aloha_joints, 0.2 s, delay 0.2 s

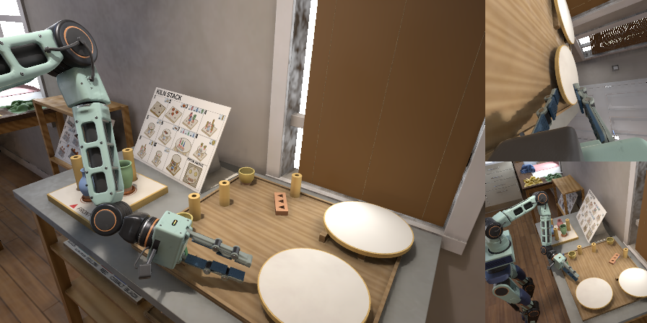R joints -23 78 -22 124 -115 57 118, 436 -261 67, 42 -85 -30, 15 -27 95, 37. Torso joints 427. Base. Camera 52 -542 539, 73 52 -44, 59 -81 2
[-0.395, 1.357, -0.390, 2.162, -2.010, 1.000, 2.055, 0.27, 0.427, 0.000, 0.000, 0.000]

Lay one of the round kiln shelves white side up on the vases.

[-0.368, 1.403, -0.414, 2.105, -2.035, 0.978, 2.062, 0.27, 0.427, 0.000, 0.000, 0.000]
